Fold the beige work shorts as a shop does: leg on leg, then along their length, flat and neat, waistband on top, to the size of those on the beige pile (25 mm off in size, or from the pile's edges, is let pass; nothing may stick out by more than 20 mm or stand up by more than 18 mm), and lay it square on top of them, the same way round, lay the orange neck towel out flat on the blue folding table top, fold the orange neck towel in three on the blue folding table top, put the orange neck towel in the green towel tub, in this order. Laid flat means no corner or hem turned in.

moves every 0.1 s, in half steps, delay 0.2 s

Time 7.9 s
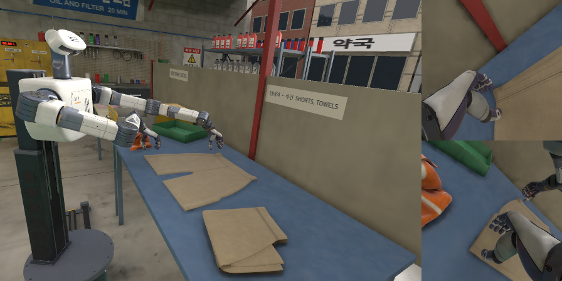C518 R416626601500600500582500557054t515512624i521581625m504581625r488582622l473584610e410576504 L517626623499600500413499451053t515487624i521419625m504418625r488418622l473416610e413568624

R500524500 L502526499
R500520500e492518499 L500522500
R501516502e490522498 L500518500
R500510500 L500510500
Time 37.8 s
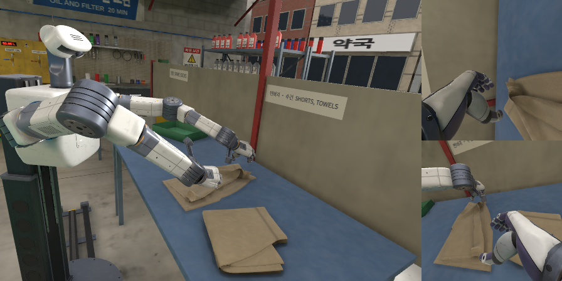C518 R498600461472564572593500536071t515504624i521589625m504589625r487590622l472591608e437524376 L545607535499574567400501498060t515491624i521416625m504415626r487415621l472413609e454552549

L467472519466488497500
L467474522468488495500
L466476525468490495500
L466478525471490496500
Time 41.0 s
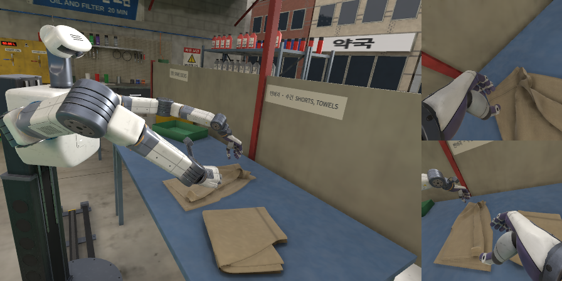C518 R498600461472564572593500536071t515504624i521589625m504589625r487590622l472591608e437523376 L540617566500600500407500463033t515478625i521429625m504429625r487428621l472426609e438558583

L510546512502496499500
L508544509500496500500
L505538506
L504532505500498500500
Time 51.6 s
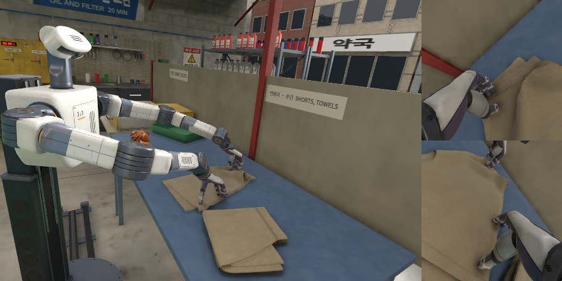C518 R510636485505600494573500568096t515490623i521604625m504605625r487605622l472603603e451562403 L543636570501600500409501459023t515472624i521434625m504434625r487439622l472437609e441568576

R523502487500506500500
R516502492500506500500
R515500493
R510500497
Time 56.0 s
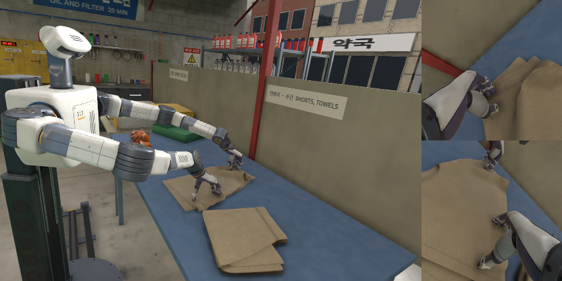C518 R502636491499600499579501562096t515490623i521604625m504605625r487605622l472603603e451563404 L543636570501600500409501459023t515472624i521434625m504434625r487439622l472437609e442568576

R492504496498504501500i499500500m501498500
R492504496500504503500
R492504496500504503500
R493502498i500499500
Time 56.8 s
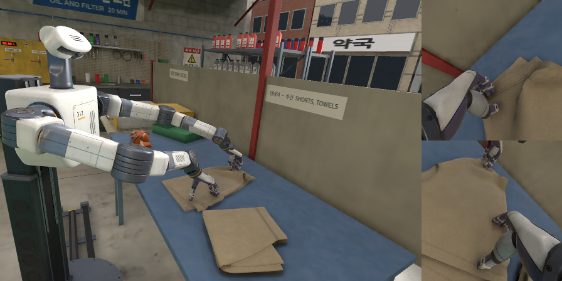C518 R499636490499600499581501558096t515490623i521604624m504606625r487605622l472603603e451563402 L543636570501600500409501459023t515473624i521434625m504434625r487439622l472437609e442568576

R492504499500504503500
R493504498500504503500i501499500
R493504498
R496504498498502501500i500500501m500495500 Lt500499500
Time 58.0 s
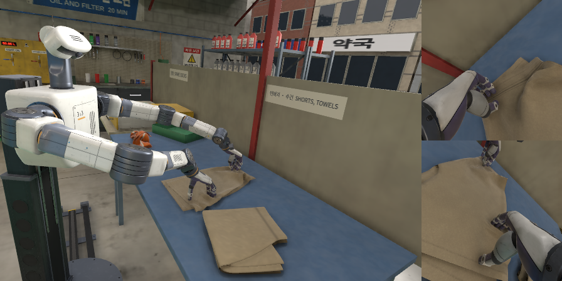C518 R497636490499600499583501555078t515501625i521593626m504595625r487596622l472596606e451563401 L543636570501600500409501459010t516463622i521439624m504437624r487440622l472438609e441568577

R500480490497500497500t500513500i500489500m500488500r500488500l500489502 L504480492502504493500t503484491r500503500l500503500
R500486484497498497500t500511500i500490500m500488500r500488500l500486501 L508486488502506493500t503486493i500514495m500504500
R502492480t500509500i500488500m500488500r500488500l500489500 L510494487502504496500t500512506i501497501m499495503
Rt501507498i500495499m500497499r500494500l500494500 L510498490t499516507i501497502m499495503r500499500
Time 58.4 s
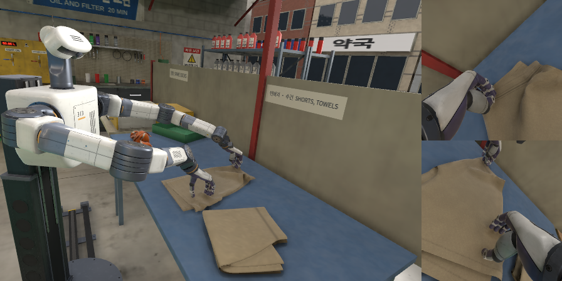C518 R497632488501600497583501555049t515516625i521580626m504580625r488581622l472583609e451561400 L544632568504600502408505461000t516449617i520443624m505445622r487442622l472440609e441566579

Rt500499500i500497500m500498500 Li500498502r500497500l500497500
Rt500504499i500495499m500498500r500498500l500498500 L500500500i500500501m500499501
Rt501518496i500487498m500493499
Rt499500500i500499500m500499500
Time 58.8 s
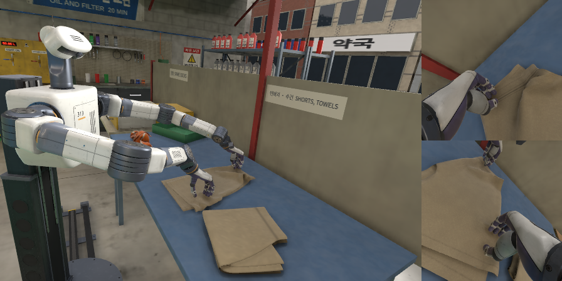C518 R497631486502600497583501556036t515522624i521572625m504573625r488573622l472575609e450560398 L545632567505600502408506462008t515464624i521440626m504441625r487441621l472439609e441566577

Rt499496502m500500501
Rt499491502m500501501
R500502500 L500502500
R500506500 L500506500
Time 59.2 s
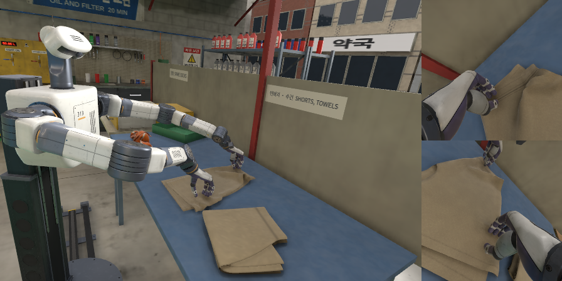C518 R497631486502600497583501556030t515525624i521569625m504571626r488571622l472572609e450560398 L545632567505600502408506462009t515465624i521441626m504441625r487440622l472438609e441566578

R500508500 L500508500
R500508500 L500508500
R500506500 L500506500
R500506500 L500506500
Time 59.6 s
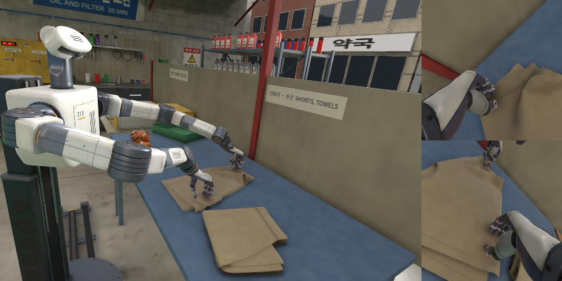C518 R497632486501600497583501556031t515523624i521570625m504570626r488571622l472572609e450560398 L545633567505600502408506462009t515465624i521441626m504441625r487440622l472438609e441566577

R500506500 L500506500
R500506500 L502506499
R500506500 L502506499
R502506499 L500506500
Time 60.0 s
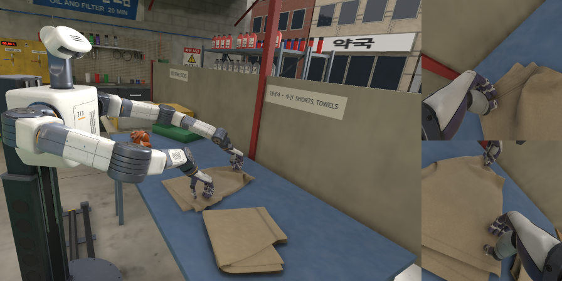C518 R497634486501600497583501556031t515523624i521570625m504570626r488571622l472572609e450561398 L545634567505600502408506462009t515465624i521441626m504441625r487440622l472438609e441567577

R502506499 L500506500
R500506500 L501506502
L500504500
hold
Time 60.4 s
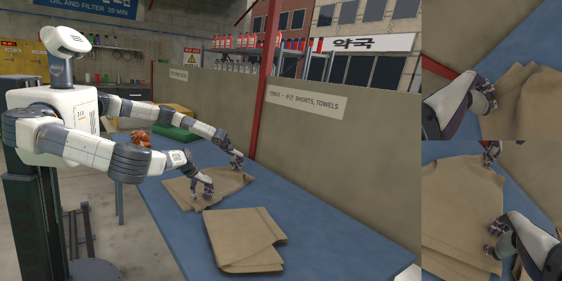C518 R497634486501600497583501556031t515523624i521570625m504570626r488571622l472572609e450562398 L545635567505600502408506462009t515465624i521441626m504441625r487440622l472438609e441568577

hold
hold
R500492497 L502494499
R501486494499500498500 L503486497
R501482492499498498500 L505480493500502497500
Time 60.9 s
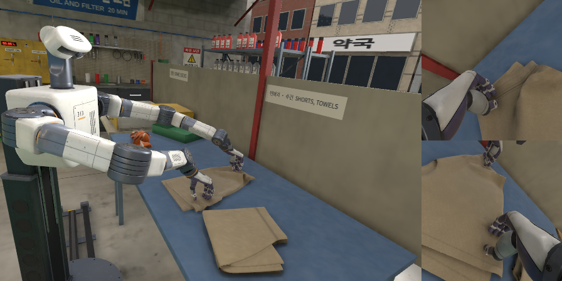C518 R497635486501600497583501556031t515523624i521570625m504570626r488571622l472572609e450562398 L545635567505600502408506462009t515465624i521441626m504441625r487440622l472438609e442568576

R498482488497498497500 L507482489
R500486482 L510488487502504496500
R501494476499496498500 L515494480502504496500
R503498466499496498500 L518498475503506495500
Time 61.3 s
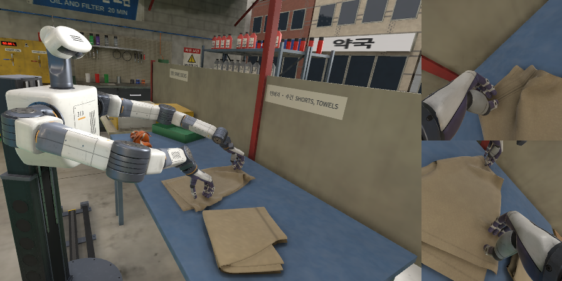C518 R497631484503600496582500557031t515523624i521570625m504570626r488571622l472572609e450560397 L546632565507600502407507463009t515465624i521441626m504441625r487440622l472438609e442567577

R504498461499496498500 L520498468502506493500
R506498457496496498500 L522498467502506493500
R504498458496494498500 L520500468502506493500
R502500467 L517502473502504493500
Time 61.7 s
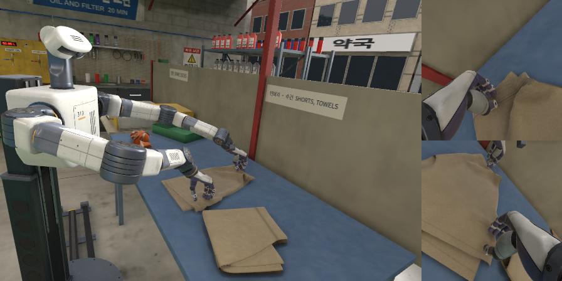C518 R498631478504600495581500558031t515523624i521570625m504570626r488571622l472572609e448558391 L550631561510599504406511467009t515465624i521441626m504441625r487440622l472438609e444567573

R501502476 L513504481502504493500
R502508483 L510508487
R501514489 L507514489
R502518493 L505516493502500499500
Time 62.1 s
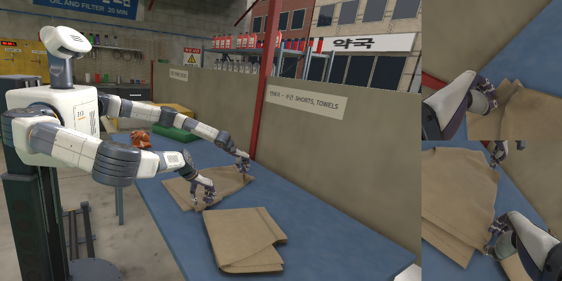C518 R498631471505600493580500560031t515523624i521570625m504570626r488571622l472572609e446557386 L554632555515599505406516470009t515465624i521441626m504441625r487440622l472438609e445568570

R502518496 L505514496
L502510499
R499504498 L500504500499500498500
hold
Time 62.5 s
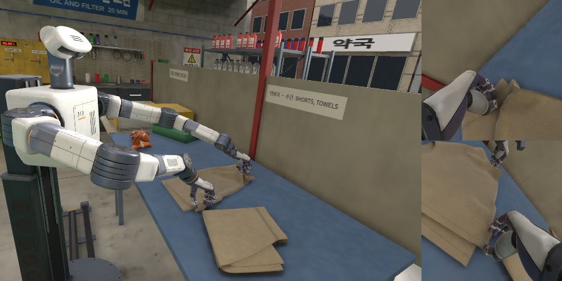C518 R499634470505600493580500560031t515523624i521570625m504570626r488571622l472572609e446559385 L555634554516599505406517471009t515465624i521441626m504441625r487440622l472438609e446569567

hold
R500500500500498500500
hold
hold
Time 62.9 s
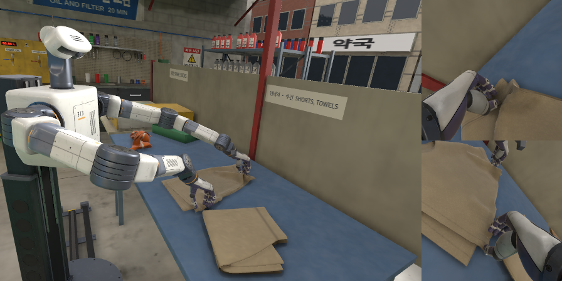C518 R498634469505600493580500560031t515523624i521570625m504570626r488571622l472572609e446559385 L555635554517598505406517471009t515465624i521441626m504441625r487440622l472438609e446570567

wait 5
L500502500
R502502499 L500504500
R502506499 L500506500
R500508500 L502506499t500501500
R500506500 L503506500
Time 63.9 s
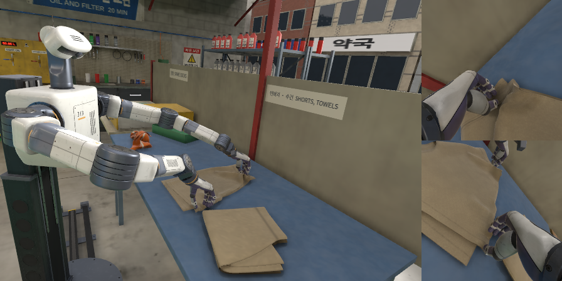C518 R499634469505600493579500561031t515523624i521570625m504570626r488571622l472572609e446559385 L555635554517598505406517470009t515465624i521441626m504441625r487440622l472438609e446570567

R500506500
R502506499
R500508500 L500506500
R501506502
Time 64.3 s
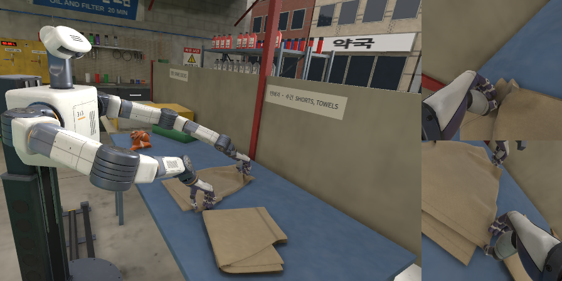C518 R499635469505600493579500561031t515523624i521570625m504570626r488571622l472572609e446560385 L555635554517598505406517470009t515465624i521441626m504441625r487440622l472438609e446570566

R501506502
R502506499 L501506502t501501501
R502508499 L501508502
Rt501501500
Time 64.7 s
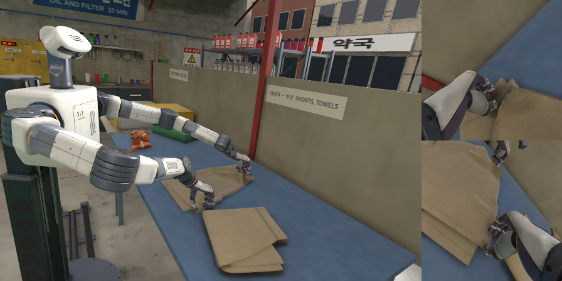C518 R499637469505600493579500561032t515523624i521570625m504570626r488571622l472572609e446560385 L555636554517598505406517470009t515465624i521441626m504441625r487440622l472438609e446570566

hold
Lt501502500
hold
Ri501500500
Lt501503501
hold
Rt501505500i500496500m500494499r500495500l500495500
R504508502t500505500
R505508503i500495500m500495500r500495500l500495500
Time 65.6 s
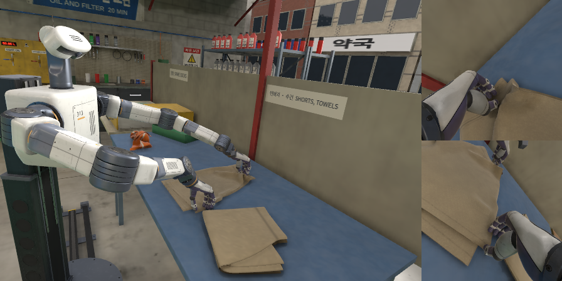C518 R499637469505600493579500561031t515524624i521569625m504570626r488571622l472572609e446560385 L555636554517598505406517470009t515465624i521441626m504441625r487440622l472438609e446570566

R507508502t500504500i500495500m500496500r500495500l500495500
R507508502t500504500i500495500m500496500r500495500l500495500
R507508502t500504500i500495500m500495500r500495500l500494500
R508506504t501504500i500495500m500495500r500495500l500494500
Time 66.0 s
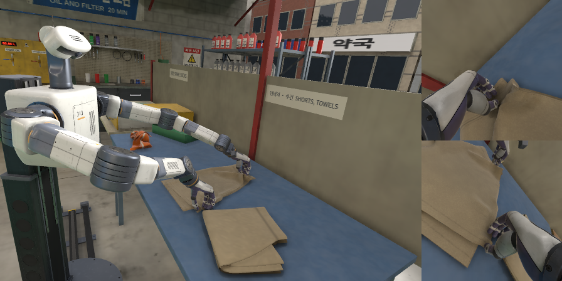C518 R499637470505600493579500561021t515528624i521565625m504564625r488564622l472566609e446560386 L555635554517598505406517470009t515465624i521441626m504441625r487440622l472438609e446570566

R508508504t501505500i500495500m500495500r500495500l500494500
R508508504i500494500m500495500r500494500l500494500 Lt501503501
R507508502t500505500i500494500m500495500r500494500l500494500
R507508502t500505500i500494500m500495500r500494500l501494500
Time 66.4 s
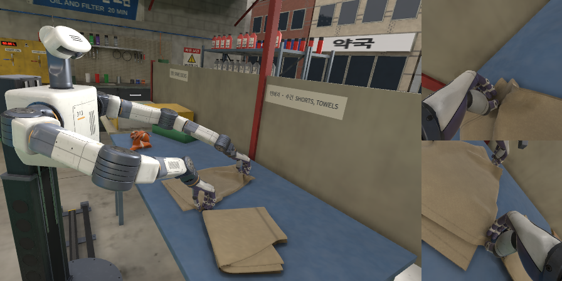C518 R500637470506600494579500561011t515532624i521558626m504557625r488558622l472558609e446560387 L555635554517598505406517470009t515465624i521441626m504441625r487440622l472438609e446570566

Rt500506500i499493499m500495500r500494500l501495500
Rt500507500i499493499m500495500r500495500 L503510500
R502508499t500505499i500497499m500499500 Lt501504501
R502508499t502520493i499489496m500495497 Lt501504500
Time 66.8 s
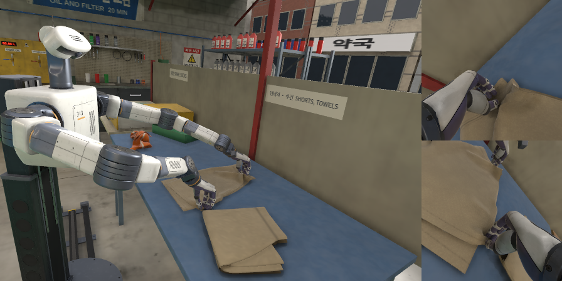C518 R501636471506600494579500561002t515535625i521553626m504551626r487550622l472551610e447560388 L555635554517598505406517470009t515465624i521441626m504441625r487440622l472438609e446570566

Rt504534485i498482492m501490495
Rt505542478i497477489m501487494 L500508500
L500508500
Lt501503501
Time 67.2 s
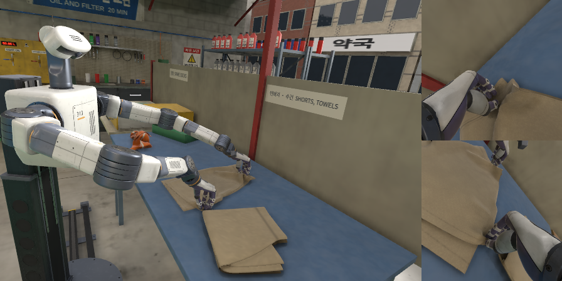C518 R501636471505600493579500561000t515536625i521550626m504550626r487547622l473549610e447560388 L555636554517598505406517470010t515466624i521441626m504441625r487440622l472438609e446570566

Rm497489493
Lt500503502
Rt505542478m499488493
Ri496477488
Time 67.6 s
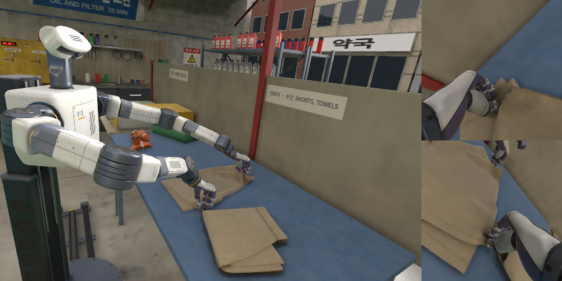C518 R501636471506600493579500561000t515536625i522550626m506549626r487547622l473549610e447560388 L555636554517598505406517470010t515466624i521441626m504441625r487440622l472438609e446570566

R502502499
R500496500500502500500
R500488500501504502500i496476488m500487493
R498480501
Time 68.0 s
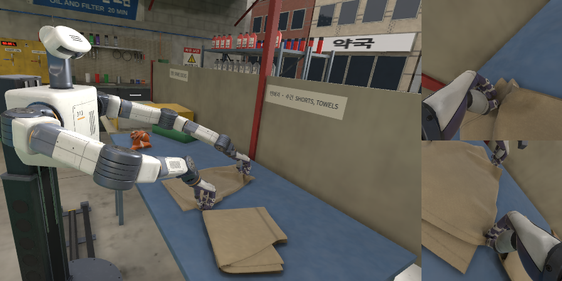C518 R501636471505600493579500561000t515537625i522551626m505550626r487547622l473549610e447560388 L555635554517598505406517470009t515465625i521441626m504441625r487440622l472438609e446570566

R497478503503504503500m500487493
R494480502 Lt501504500
R493484501503504503500
R490486500503504503500
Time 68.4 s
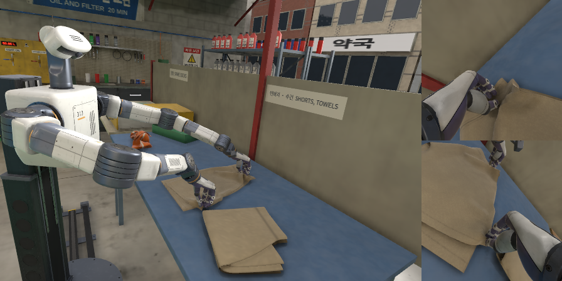C518 R500633471504600494581500559000t515537625i522551626m505550626r487547622l473549610e447559387 L555635554517598505406517470009t515465625i521441626m504441625r487440622l472438609e446570566

R486490501503506503500
R481492502504506502500
R480496501504506502500
R479498499505506503500
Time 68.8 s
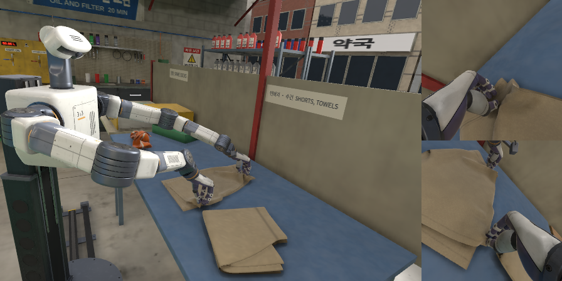C518 R498630471502600496582500557000t514538625i521551626m502549626r487547622l473549610e446557386 L555636554517598505406517470010t515466624i521441626m504441625r487440622l472438609e446570566

R477498498503506503500
R479500499503506503500
R482502500
R486508499501504502500 Lt501503502
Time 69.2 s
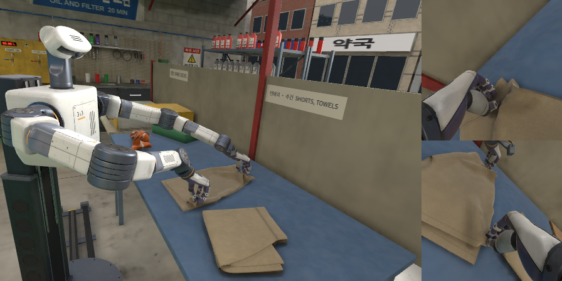C518 R494629471501600499585500553000t514538625i521551626m502549626r487547622l473549610e445558383 L555636554517598505406517470010t515466624i521441626m504441625r487440622l472438609e446570566

R486510499
R489512499500504500500
R492512499
R494512499500502500500
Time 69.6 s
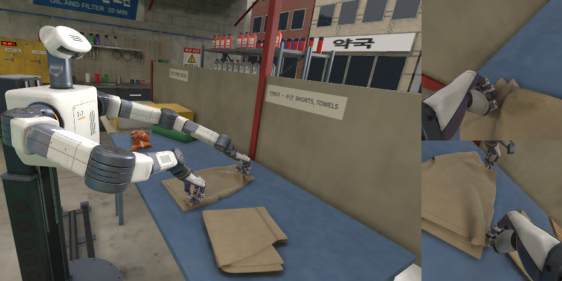C518 R490630471500600500586500551000t514538625i521551626m502549626r487547622l473549610e444559382 L555635554517598505406517470010t515466625i521441626m504441625r487440622l472438609e446570566

R496510498498502501500
Lt501504500
hold
hold
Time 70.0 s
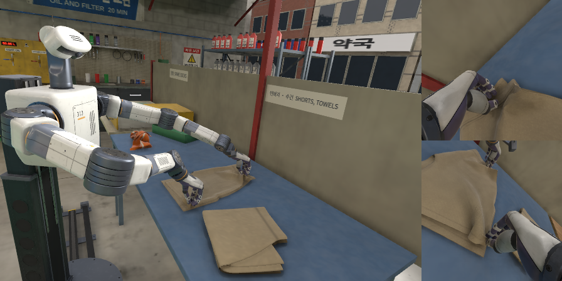C518 R489631471500600500587500549000t514538625i521551626m502549626r487547622l473549610e444561382 L555635554517598505406517470009t515465625i521441626m504441625r487440622l472438609e446570566

R501500502
hold
hold
R501502502
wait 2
R503502500
hold
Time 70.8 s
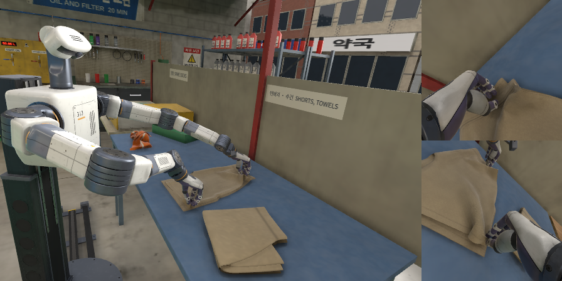C518 R488632471500600499587500549000t514538625i521551626m502549626r487547622l473549610e444561382 L555636554517598505406517470010t515466624i521441626m504441625r487440622l472438609e446570566

hold
L500500500501500502500t501510501i500494500m500494500r500494500l501494500
L498490501t501524501i500482500m500487500r500487500l500485501
L497480503500498503500t501540498i500472500m500473500r500474500l498474500
L495474504t501550493i500465500m500469501r500465500l499471496
L494470499t500544488m500475501r500471500l500480495
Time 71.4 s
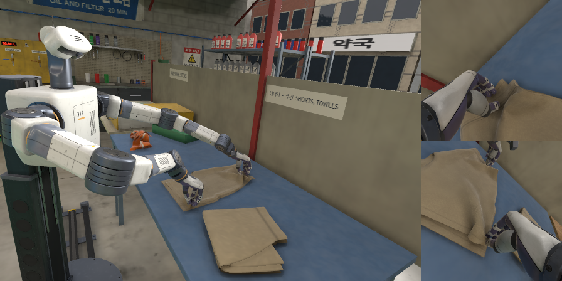C518 R489632471500600499587501549000t514538625i521551626m502549626r487547622l473549610e444561382 L555635554516599505406517470025t516474625i521434626m504435625r487434622l472431610e446570566

L493470498500500503500t501513497m500482499r500483499l502488495
L493474498500498503500t499492504i500495499l501493496
R500500500 L492478496498498504500t498486506m500495499
L485482491497498505500t498491503
